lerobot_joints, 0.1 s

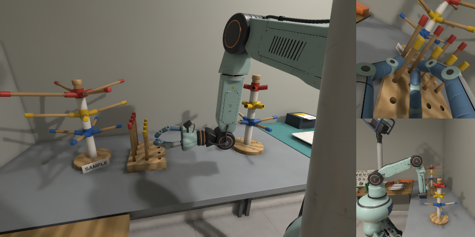R joints -9 58 112 111 86 -88, 433 316 123, 20 98 -3, 98 -20 1, 18, tips 0 -29 147, 11 6 147, -9 5 146. Torso joints 285. Base. Camera -135 335 401, 93 -16 -33, -18 -98 -2
{"j1.pos": -9.3, "j2.pos": 58.0, "j3.pos": 111.9, "j4.pos": 110.8, "j5.pos": 86.1, "j6.pos": -88.2, "grip.pos": 13, "thumb_x.pos": 0.0, "thumb_y.pos": -28.8, "thumb_z.pos": 146.9, "index_x.pos": 10.6, "index_y.pos": 5.9, "index_z.pos": 146.8, "middle_x.pos": -8.7, "middle_y.pos": 4.7, "middle_z.pos": 146.5, "t1.pos": 285.1, "forward.pos": 0.0, "left.pos": 0.0, "turn_left.pos": 0.0}

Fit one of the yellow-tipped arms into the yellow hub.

{"j1.pos": -11.5, "j2.pos": 58.6, "j3.pos": 110.4, "j4.pos": 112.9, "j5.pos": 85.3, "j6.pos": -87.0, "grip.pos": 12, "thumb_x.pos": 0.0, "thumb_y.pos": -28.1, "thumb_z.pos": 147.1, "index_x.pos": 10.5, "index_y.pos": 5.9, "index_z.pos": 146.7, "middle_x.pos": -8.4, "middle_y.pos": 4.7, "middle_z.pos": 146.7, "t1.pos": 285.1, "forward.pos": -0.2, "left.pos": 0.1, "turn_left.pos": 0.0}
